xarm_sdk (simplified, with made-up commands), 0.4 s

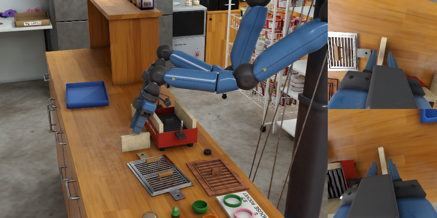R 515 -411 93, 45 -6 -89, -14 -99 0, 32. L 664 -138 93, 42 -6 -91, -13 -99 0, 32. Base. Camera 1221 1281 839, -39 -83 -40, -90 43 0
right.set_servo_cartesian([515.3, -411.4, 93.3, -179.9, -27.1, -7.9])
right.set_gripper_position(293)
left.set_servo_cartesian([664.2, -138.4, 92.7, 180.0, -25.0, -7.7])
left.set_gripper_position(286)
base.move(0.0, 0.0, 0.0)

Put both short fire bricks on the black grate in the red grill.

right.set_servo_cartesian([515.7, -411.7, 76.5, -179.9, -27.1, -7.9])
left.set_servo_cartesian([664.7, -138.7, 75.2, 180.0, -25.0, -7.8])
base.move(0.1, 0.0, 0.0)
